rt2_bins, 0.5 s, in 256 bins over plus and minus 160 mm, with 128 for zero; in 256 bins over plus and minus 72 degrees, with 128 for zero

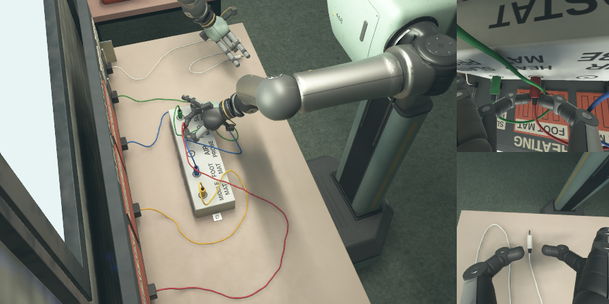R 315 -399 77, -55 6 -83, -4 99 9, 25, tips 0 -22 129, 23 101 130, 0 21 131, -23 102 130. L 583 -89 85, 81 -26 -53, 31 95 1, 9, tips 0 17 129, 23 -104 128, 0 -10 132, -23 -104 128. Base. Camera 730 797 1225, -18 -54 -82, -95 32 -1

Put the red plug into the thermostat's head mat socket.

0 128 128 128 128 128 128 204 128 128 128 128 128 128 128 128 128 128 128 128 128 129 124 128 128 128 255 128 128 128 128 128 128 128 128 128 128 128 128 128 128 128
